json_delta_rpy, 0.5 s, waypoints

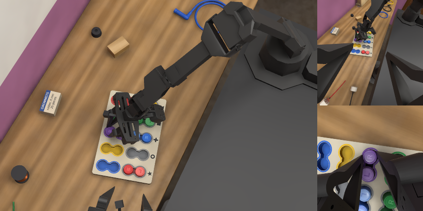R 420 -60 765, 37 28 -89, 62 -79 1, 27. L 256 145 1045, 23 -78 -58, -97 -22 -9, 66. Camera 117 366 2234, 13 -35 -93, -90 -43 3

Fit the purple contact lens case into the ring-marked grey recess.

{"right": {"position": {"x": 0.8, "y": 0.4, "z": 27.1}, "rotation": {"roll": 0.1, "pitch": -0.3, "yaw": 0.1}, "grip": 0.25}, "left": {"position": {"x": -0.1, "y": 0.0, "z": 0.0}}}
